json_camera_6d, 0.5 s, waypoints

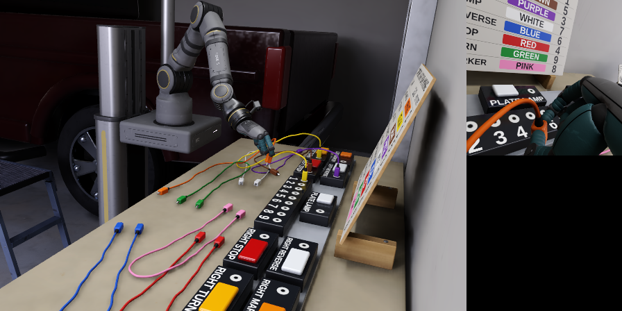R 96 5 1096, 43 88 20, 30 7 -95, 4, tips 15 27 91, 15 50 92, 6 38 53. Base. Camera 432, 6 -95 -29
{"arm": {"position": [0.096, 0.005, 1.096], "rotation": [0.852, -0.470, 0.229, 0.296, 0.072, -0.953], "gripper": 0.004, "thumb": [0.015, 0.027, 0.091], "index": [0.015, 0.050, 0.092], "middle": [0.006, 0.038, 0.053]}, "base": [0.000, 0.000, 0.000]}

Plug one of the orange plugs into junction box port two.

{"arm": {"position": [0.165, 0.044, 1.122], "rotation": [0.736, -0.673, -0.071, 0.181, 0.297, -0.937], "gripper": 0.000, "thumb": [0.017, 0.047, 0.079], "index": [0.019, 0.032, 0.080], "middle": [0.006, 0.038, 0.053]}, "base": [0.000, 0.000, 0.000]}
